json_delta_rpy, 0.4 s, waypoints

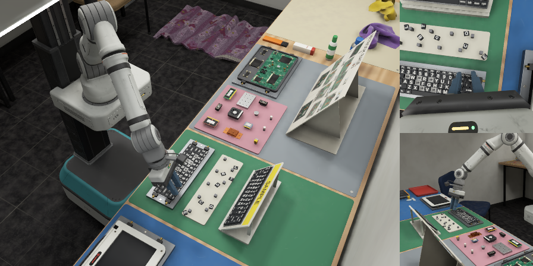R 634 -214 47, 35 11 -93, 32 -95 1, 22. Camera 1119 -731 1085, -40 54 -74, 80 60 -1

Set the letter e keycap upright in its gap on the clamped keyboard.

{"arm": {"position": {"x": 60.2, "y": -30.0, "z": -9.8}, "rotation": {"roll": 0.2, "pitch": 0.0, "yaw": 34.2}}}
